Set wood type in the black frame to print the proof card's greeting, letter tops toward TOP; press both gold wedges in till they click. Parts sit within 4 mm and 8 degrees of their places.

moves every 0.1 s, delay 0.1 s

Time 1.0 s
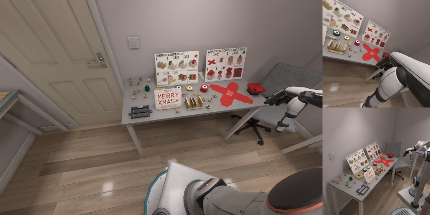C550 R632604325501600500531500595136t521485675i530648677m506649678r482650673l460647646e538530239

hold
Ri499500500m500498500
Ri497500500m500473498r500485502l500497502
Ri494500500m501437479r501441491l502469509
Ri493500499m502422446r502416458l509424494
Rm503443439r503428424l511413455
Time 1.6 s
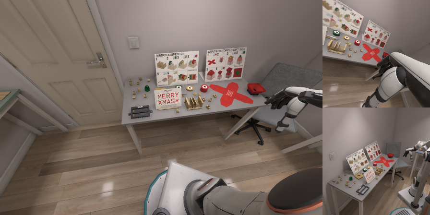C550 R632604325501600500531500595119t521485675i525648677m506602667r483610671l461628653e538530239

Rm502476455r501466433l506444432
Rm501495482r501493464l502483451
R500500500m500498491r501500491l501500480
Ri499501500m500500494r501500497l501501493
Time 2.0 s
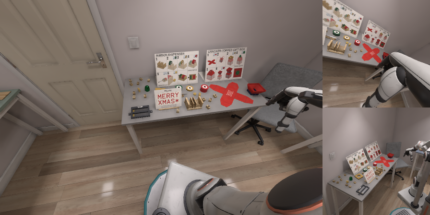C550 R632604325501600500531500595097t521484675i522643678m509562611r485557596l469554591e538530239

R500496501t500506501i499496500
R499489503t500511501i500490500l500502496
R499491509500499500500t500513501i500488500
R499499517500498500500t500513500i500489500
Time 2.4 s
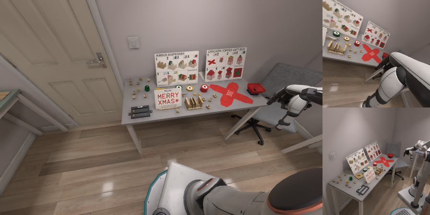C550 R632601326501600500531500595085t522493676i521635678m509562606r486557594l470555585e538530239

R499509527500497500500t500513500i500488500
R499516535500495500500t500513500i500488500
R498523542501491500500t500513500i500489500
R498526545501486500500t500512500i500488495
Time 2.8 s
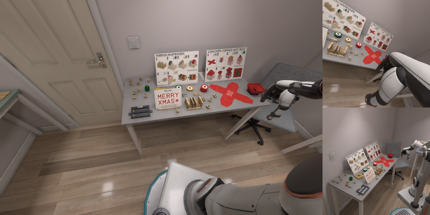C550 R632606339500600499524501597061t522509677i521620678m509562606r486557594l469556585e545530242

R498527546501482500500t500510499i500488489
R498527547502478500500t500509494i501488482
R498526546502479500500t500510486i502489483
R498526547502482500500t500509484i502490489
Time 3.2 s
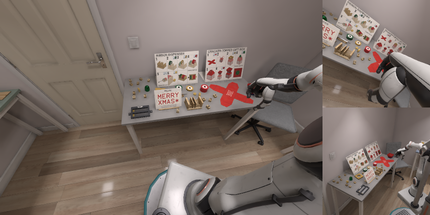C550 R630618359500600499496501600039t522523673i522604663m509562606r486557594l469556585e560531256

R497526547502487500500t500503491i501497496
R498526546502491500500t501506491i500497500
R498526546502493500500i500497500
R498526547503495500500
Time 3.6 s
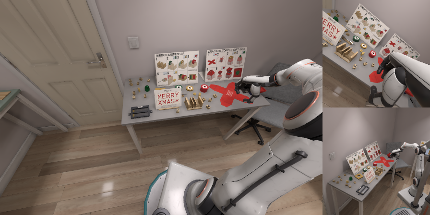C550 R629629379500600498478502597027t522531658i524597657m509562606r486557594l469556585e574538272

R498526547503497500500t501502498
R498525546502498499500t501502499i500499500
R498526546
R497526547502499499500t500502500
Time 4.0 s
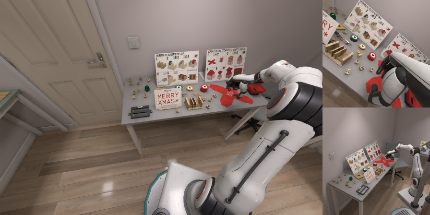C550 R628641400500600499472501596023t524535655i524595657m509562606r486557594l469556585e581549288

R498526546t500504499i500496498m500500498r500501499l501500499
R498526545t500503500i500499500m500500499r500501500l501500500
R499525541t500503499i500497499r500500499l501500499
R499522537t501501501i500501501m500500501r500500501l500500501
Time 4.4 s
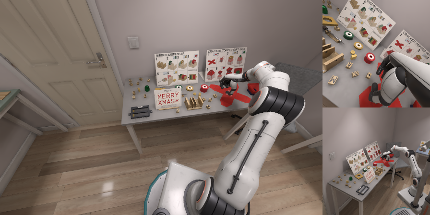C550 R627653419500600498472502596018t524538654i524594656m509562604r486557593l470556584e586564303

R499520530
R499518524m500500501
R500515516
R500511508502500500500
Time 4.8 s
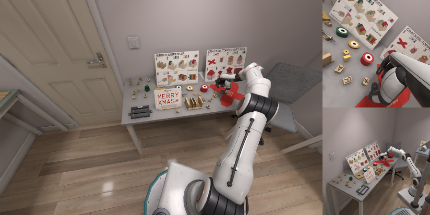C550 R626662431500600499472501596018t525539655i524594657m509562605r486557594l470556585e589580312

R501507502
hold
hold
hold
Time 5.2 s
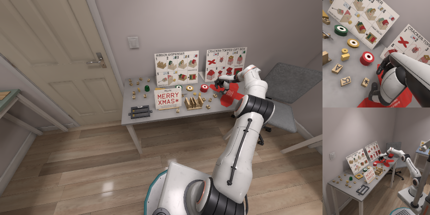C550 R626665433500600500472500596018t525539655i524594657m509562605r486557594l470556585e589584314

hold
hold
hold
R500498499
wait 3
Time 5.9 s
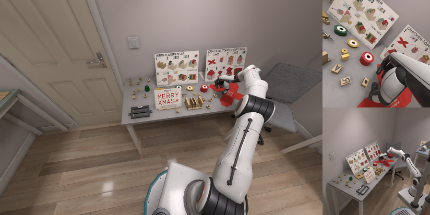C550 R626665433500600500472500596018t525539655i524594657m509562605r486557594l470556585e589583314

R492508496500501500500
R486517494501502500500
R488521494
R494519496
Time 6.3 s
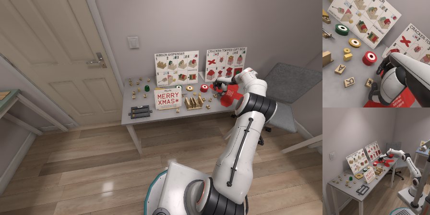C550 R623670432500600501473499596018t525539655i524594657m509562605r486557594l470556585e588580313

R497516498
R499512499
R500507499
R500504499
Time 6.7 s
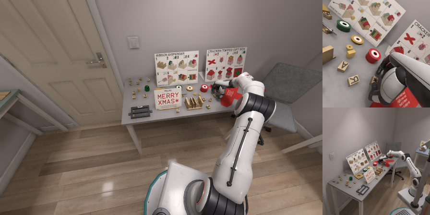C550 R622676431500600501473499596018t525539655i524594657m509562605r486557594l470556585e587580313

hold
R499500499
hold
hold
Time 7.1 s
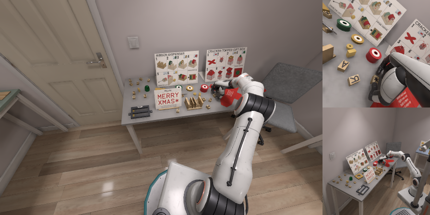C550 R622677431500600501473499596018t525539655i524594657m509562605r486557594l470556585e588581314

R500499499
Rt500503500i500497500
Rt500509500i501491500
Rt500501499i500499499
Rt500503498i500497498m500500498r500500498l501500498
Rt500504497i500496497m500500495r500500496l501500496
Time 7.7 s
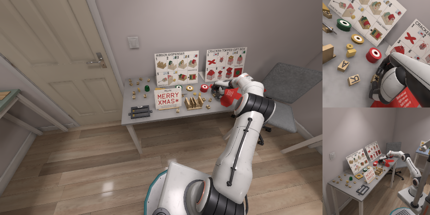C550 R622677431500600501473499596011t525543655i525590657m509562605r486557594l470556585e588581314

Rt500507498i501494498r500500496
R499498499t500504499i500496499m500500495r500500496l501501496
R497490498500501500500t501505498i501494498m500500496r500500496l501501496
R493480496t501506498i501493498m500500496r500500496
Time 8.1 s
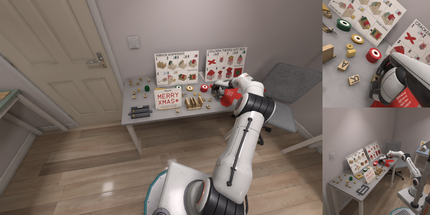C550 R622677431500600501473499596010t524544654i525590656m509562600r486557590l470556581e588581314

R482471492501501501500t501507498m500500496r500501496l500501497
R471468487502502502500m500500496r500501496l500501497
R463466484502502503500i501493497m500500496r500501496l500501497
R459467482501502503500t500508497m500500496r500501496l500501497
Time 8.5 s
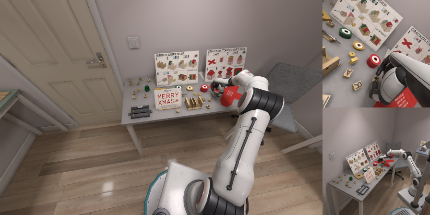C550 R614667428499600503476497597010t525544654i525589656m509562595r486557585l470558577e583569308

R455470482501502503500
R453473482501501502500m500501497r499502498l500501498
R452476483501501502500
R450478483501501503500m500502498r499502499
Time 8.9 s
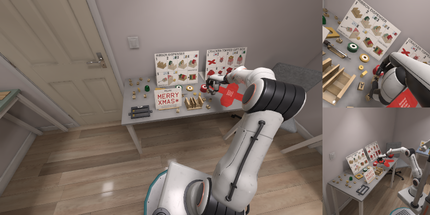C550 R596654421495600506479493598010t525544655i525589656m509562590r486558581l469559573e572552298

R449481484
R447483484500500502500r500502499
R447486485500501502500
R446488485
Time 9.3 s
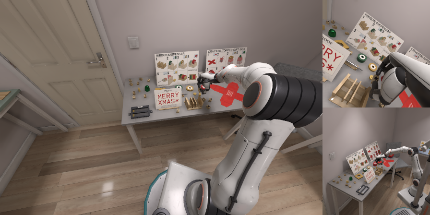C550 R574645414493599509481490598011t525544655i525589656m509564589r486560580l469559573e562542287

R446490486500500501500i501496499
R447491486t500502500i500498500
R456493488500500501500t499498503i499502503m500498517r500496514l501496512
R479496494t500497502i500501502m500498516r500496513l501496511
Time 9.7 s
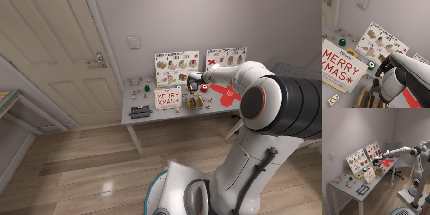C550 R550641408492599509482489598000t525552652i526582653m509564589r486561580l469559573e553536277

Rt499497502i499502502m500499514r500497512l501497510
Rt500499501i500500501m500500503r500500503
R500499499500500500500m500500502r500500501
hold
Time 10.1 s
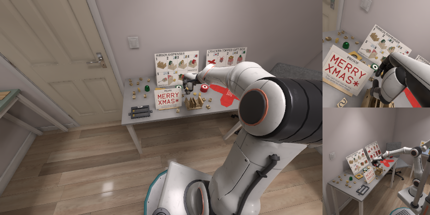C550 R545640406492599509483489598002t524550654i526584656m509562605r486557593l470555584e551535276

hold
R502495508500501499500t500499500i500501500
R503491519499502499500t500493500i499506500
R503488533498503498500t499489501i498511500
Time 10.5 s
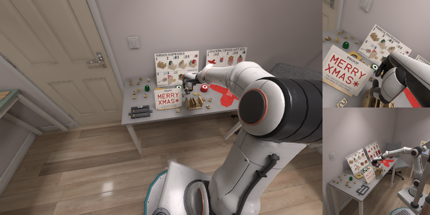C550 R545640408492599510483489598002t525550655i526584657m509561606r486557593l470555585e551536277

R502489543497504497500
R501494551496505497500t500495500
R500501552497505497500
R496510546498504497500
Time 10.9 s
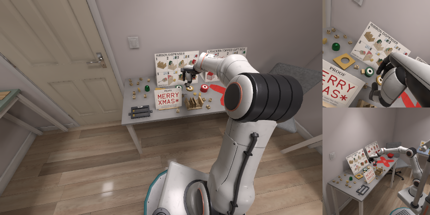C550 R545636425496600504488495599018t524539655i524595657m509562606r486557593l470555585e551543291

R492518536499503497500
R488528527500502498500
R486534518501501499500
R487532510
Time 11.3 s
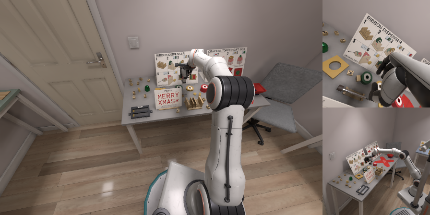C550 R542644442500600499493501600018t524539655i524595657m509562606r486557593l470555585e549557308

R488526505
R492520502
R495514501
R497506500
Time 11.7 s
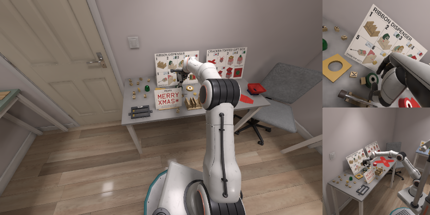C550 R537657445500600500493500600018t524539655i524595657m509562606r486557593l470555585e547563313

hold
hold
hold
hold
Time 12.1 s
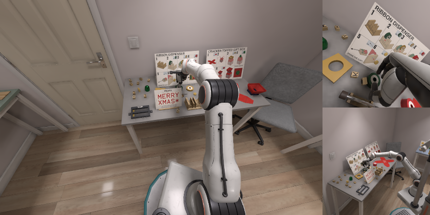C550 R536658446500600501493499600018t524539655i524595657m509562606r486557593l470555585e547563313

hold
R502498499
hold
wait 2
R499500499500497498500t500499500
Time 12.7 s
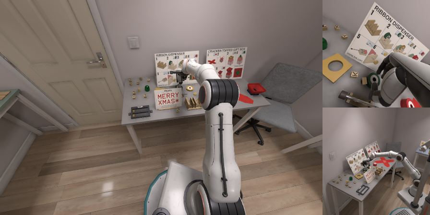C550 R536658446500600501493499600018t524539655i524595657m509562606r486557593l470555585e547563313

R498501500500493495500
R497502501500488493500
R496503501500485491500
R496504501500483490500
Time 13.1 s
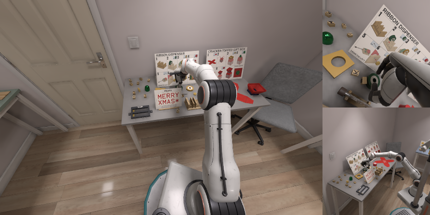C550 R536659446508600501480500598019t524538655i524595657m509562606r486557593l470555585e546564314

R495505500501482489500
R495506500502482490500
R495508500503484491500
R495510500503485492500
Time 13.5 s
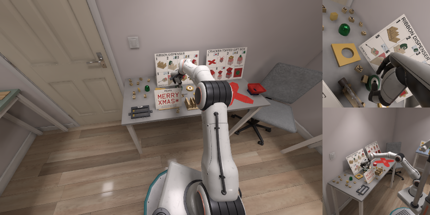C550 R534662447523597508455504589019t524538655i524595657m509562606r486557593l470555585e545567316

R495511499503486492500
R495513499503488494500
R496514499503491495500
R498513499502494497500
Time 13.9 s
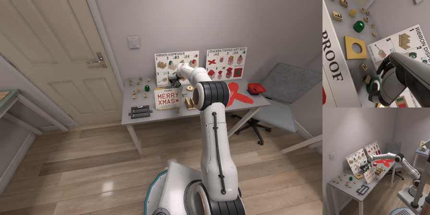C550 R532667448531594516440506580019t524538655i524595657m509562606r486557593l470555585e543568317

R499510498501497499500
R500505498
hold
hold
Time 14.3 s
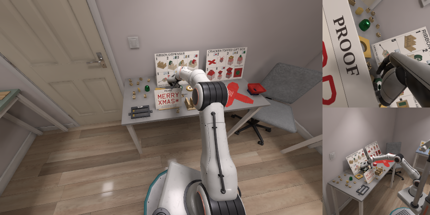C550 R532672448533592520436507576019t524538655i524595657m509562606r486557593l470555585e543569317

hold
R501499499
R501501499
R500504499
R500505499
R500504498
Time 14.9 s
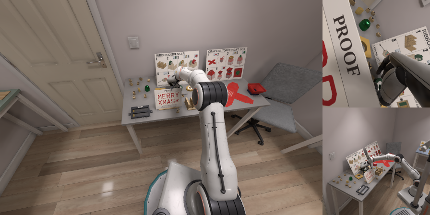C550 R532672448533592520436507577019t524538655i524595657m509562606r486557593l470555585e543569318

R500503498
R500504499
R501505499
R501505499
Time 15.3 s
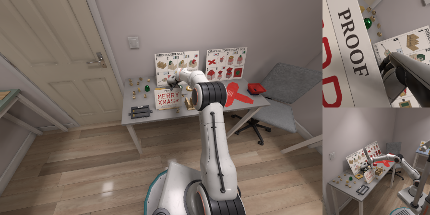C550 R531675448533592520436506577019t524538655i524595657m509562606r486557593l470555585e543570318

R501504498
R500504499
R500504499
R500505499
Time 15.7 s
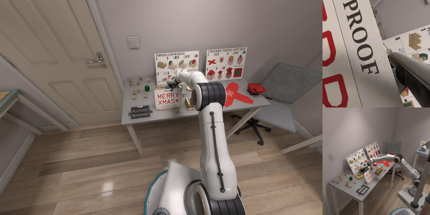C550 R532677448533592520436507577019t524538655i524595657m509562606r486557593l470555585e543571319

R501505499
R501504499
hold
Ri500501500
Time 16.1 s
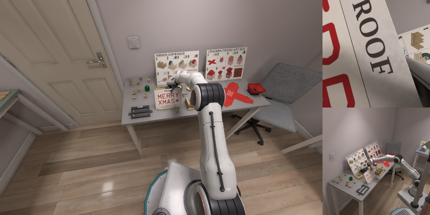C550 R531680448533592520436506577019t524538655i524595656m509562606r486557593l470555585e543572319

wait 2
R500498498t500505500i500496501
R500497498t500511500i501490501
Rt500502499i500499499m500500499
R501498499t500502498i500498498m500500497r500500497l500501498
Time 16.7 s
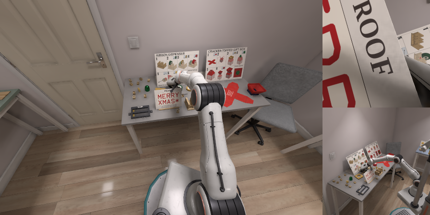C550 R531679448533592520436506577013t524542655i524592657m509561606r486557593l470555585e543572319

Rt501503498i501497497m500499495r500500496l501501496
R501498499r500500496
Rt501504499i501496499m500500495r500500496l501501496
R500497499i500496499m500500495r500500496l501501496
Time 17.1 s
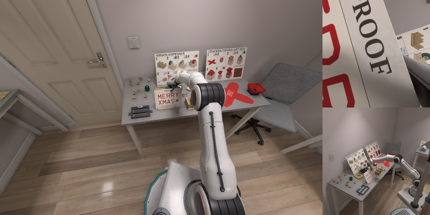C550 R532679448533592520436506577011t524543654i525591656m509561601r486557590l470556581e543572319

R499489499t500504499r500501496
R496481498t500505499i500495499m500500496r500501496l500501497
R486477497m500500496r500501496l500501497
R474479495499500501500m500500496r499501496l500501497
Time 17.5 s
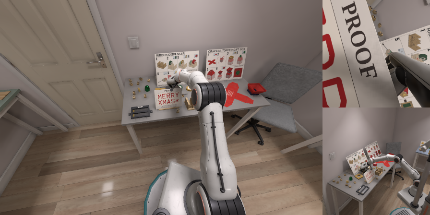C550 R531675448533592520436506577011t524544654i525591656m509561596r486558585l470557577e543570318

R461481494498501502500t501505498i501494498m500501496r499501497l500501497
R454483493498502502500
R449485491497503504500m500502498r500502498l500501498
R449487489495504506500
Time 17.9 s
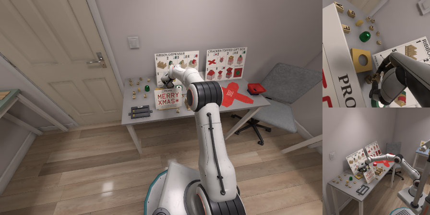C550 R518668446531593518437506577011t524544654i525590656m509562591r486558581l469558574e536567316

R449489488494505509500m500502498
R450491487493506511500r499502499
R451493485491508515500
R453494483490509517500
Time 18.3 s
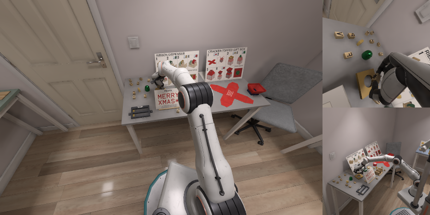C550 R495664441522597509441506581012t525544654i525590656m509564589r486560580l469559572e529569315

R455495482490510519500
R454497480490511522500
R456500478490512523500
R456502476491512524500
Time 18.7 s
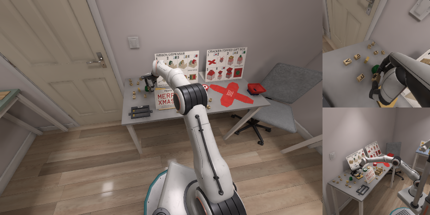C550 R470662431493599491454505588012t525544654i525590656m509564589r485561579l469559572e526570315

R457504475492511523500
R458507473493510522500
R459511472495509520500
R463513472497508516500
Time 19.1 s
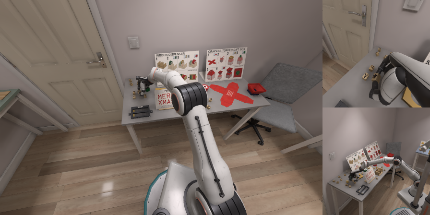C550 R449664420460590482467504594012t525544654i525590656m509564589r485561579l469559572e524567312

R468516473497506512500
R472517475498504508500
R477516479499503506500
R482515482500502504500
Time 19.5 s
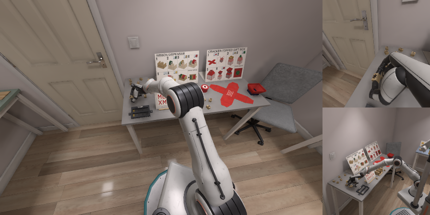C550 R433670409443580482475504597012t525544654i525590656m509564589r485561579l469559572e519565309

R489512488500501502500
R494510493
R497506496
R500502498500500501500
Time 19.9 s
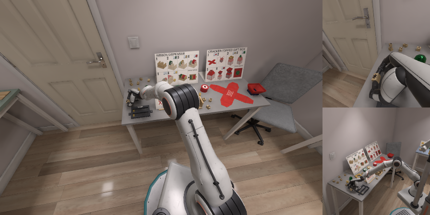C550 R428676404440578483477503597012t525544654i525590656m509564589r485561579l469559572e516566308

R501498499
R501498499
hold
hold
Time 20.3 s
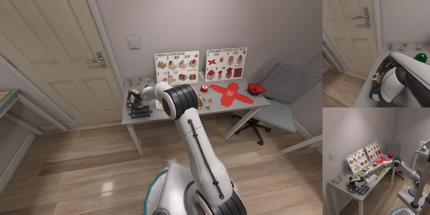C550 R427677403439578483477503597012t525544654i525590656m509564589r485561579l469559572e516567309

R501500499500500499500
R500502499500500498500
R500503499501500498500
R500504499501500498500
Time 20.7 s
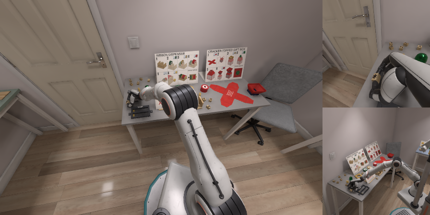C550 R427677403440578483477504597012t525544654i525590656m509564589r485561579l469559572e516567309

R500504498501500498500
R500504499
R501503499500500499500
R501503499
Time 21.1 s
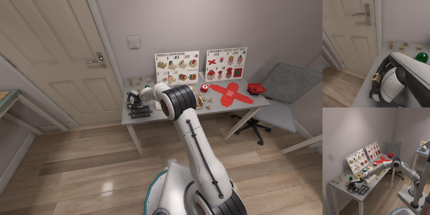C550 R427680403442580484477503597012t525543654i525590656m509564589r485561579l469559572e515568309

R501498499
hold
hold
hold
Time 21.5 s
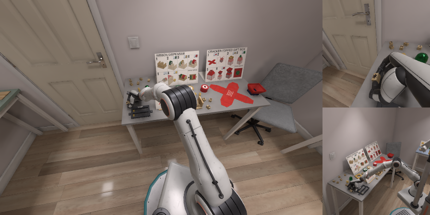C550 R427680403443580484477504597012t525543654i525590656m509564589r485561579l469559572e515568309

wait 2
Rt500503500i501497499
Rt499500500i500499500
Rt500499500i500501500
Rt500498500i499502500
Rt501498499i500502499
